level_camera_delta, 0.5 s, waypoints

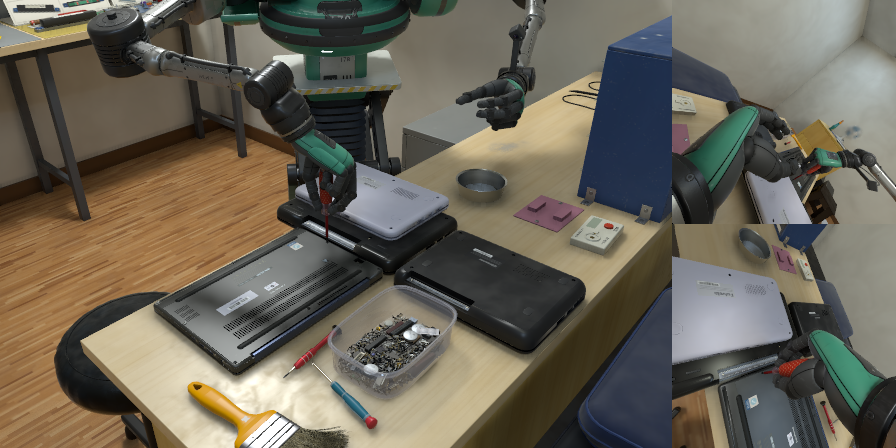R -26 489 883, -12 99 -7, 99 12 -2, 9, tips 16 33 124, 23 59 125, 6 56 124, -10 43 56, -22 42 51. L 239 377 1042, -89 2 -46, -46 3 89, 42, tips 15 -18 124, 23 -75 126, 6 -75 125, -10 -40 66, -21 -39 60. Base. Camera 584, -1 51 86, 100 2 0

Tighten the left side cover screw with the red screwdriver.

R500503501500551500491t501516495i498489496m500497499r500500500l500500500 L500500500500500500501t500500500i500500500m500500500r500500500l500500500 B500500500
